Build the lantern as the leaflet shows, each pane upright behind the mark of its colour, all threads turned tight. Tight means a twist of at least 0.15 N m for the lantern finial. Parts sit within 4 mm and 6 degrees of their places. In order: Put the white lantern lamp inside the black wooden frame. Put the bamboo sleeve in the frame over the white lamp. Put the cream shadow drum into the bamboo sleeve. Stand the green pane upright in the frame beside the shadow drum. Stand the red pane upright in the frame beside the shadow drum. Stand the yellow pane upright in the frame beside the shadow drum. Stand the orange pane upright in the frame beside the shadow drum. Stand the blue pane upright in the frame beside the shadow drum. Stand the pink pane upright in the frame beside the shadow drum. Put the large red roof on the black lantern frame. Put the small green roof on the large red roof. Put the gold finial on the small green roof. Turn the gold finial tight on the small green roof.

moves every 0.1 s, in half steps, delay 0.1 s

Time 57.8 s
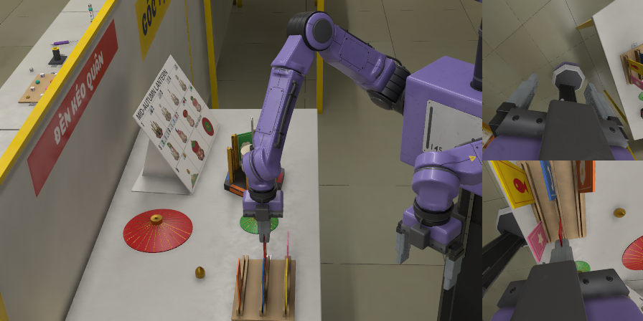C533 R500776599500600500400500509002e533661649 L575729508500600500431500573094e656659525

R508424569500544500500
R511428596500566500500
R513438610500584500500e566442565
R514446611501592498500
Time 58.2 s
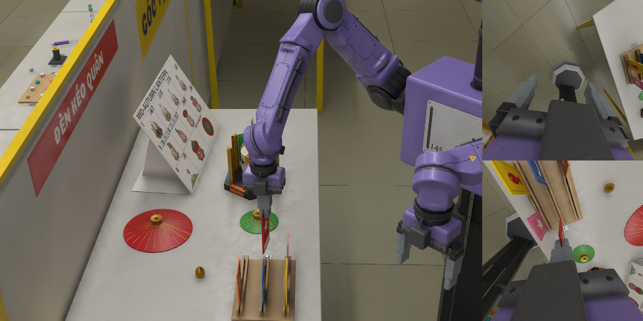C533 R501765610499600499406500533002e540654656 L575729508500600500431500573094e656659525

R513456605501596498500
R513460600501598498500
R511466596501598498500
R510468593501598498500e574468481
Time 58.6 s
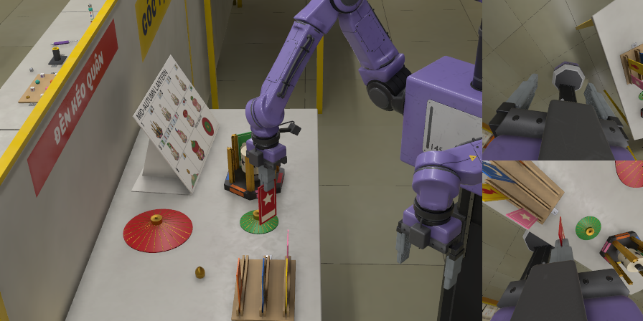C533 R504757629500600499441500581002e554645665 L575729508500600500431500573094e656659525

R510470590501598498500e577472451
R508470589502596501500e576478432
R508470586502596501500e564486435
R509472584502596501500e553492437
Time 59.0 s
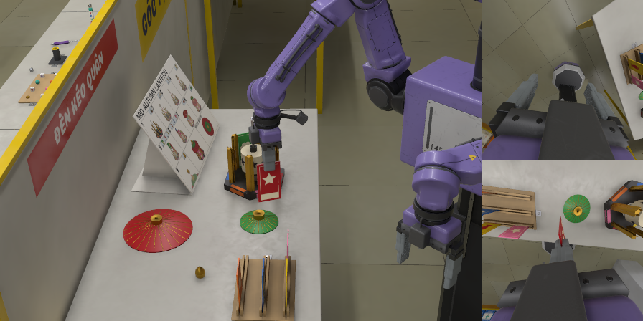C533 R505752643500600500492500600002e566641657 L575729508500600500431500573094e656659525

R509474584500596500500e541502428
R509474587500596500500e531510416
R509474587500596500500e519516422
R508472586500596500500e508514443
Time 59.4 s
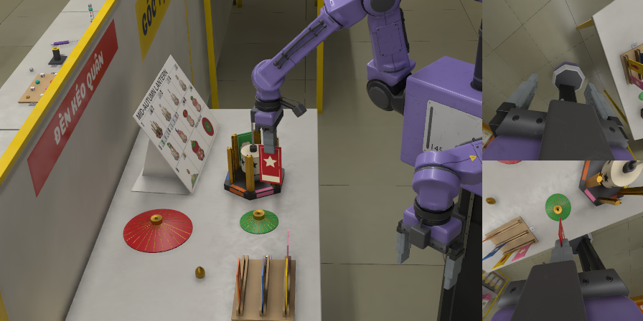C533 R507749656500600500539500592002e571641649 L575729508500600500431500573094e656659525

R509474587500596500500
R510474593501596498500
R511476598501596498500
R511476606501596498500
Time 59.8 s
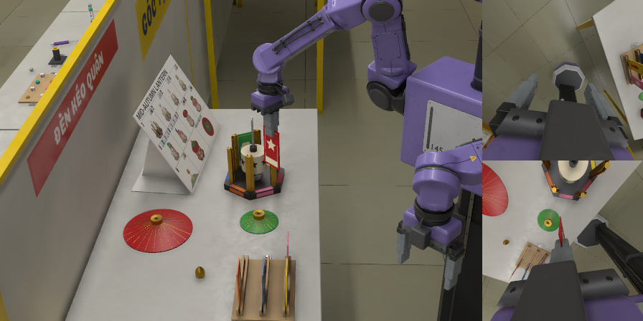C533 R508744672500600499585500553002e571643641 L575729508500600500431500573094e656659525

R511478611501596498500e460516487
R514480618503592500500e448518493
R512488617503582500500e444516505
R511498608502568501500e445510526
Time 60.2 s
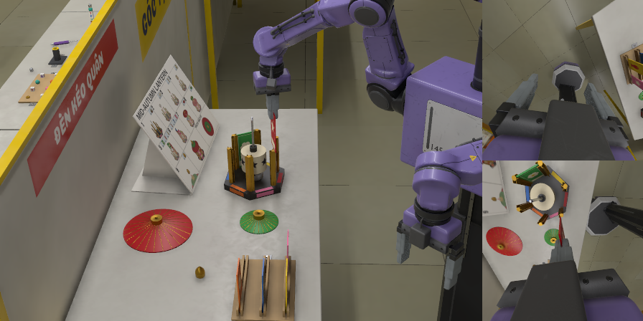C533 R510740691500600499600500503002e564645641 L575729508500600500431500573094e656659525

R509514584502544501500
R508528556
R504532528503508500500
R503528510
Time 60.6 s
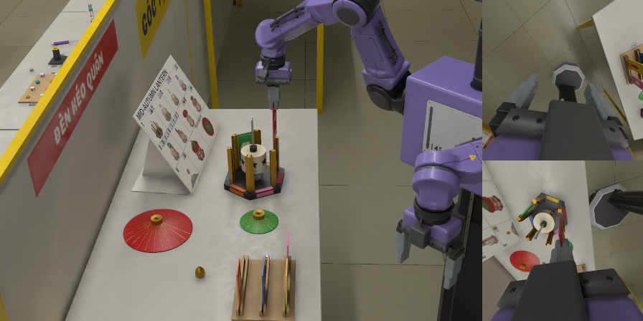C533 R511744702500600500599500483002e557646646 L575729508500600500431500573094e656659525

R500518500
R500510500500500500500
hold
hold
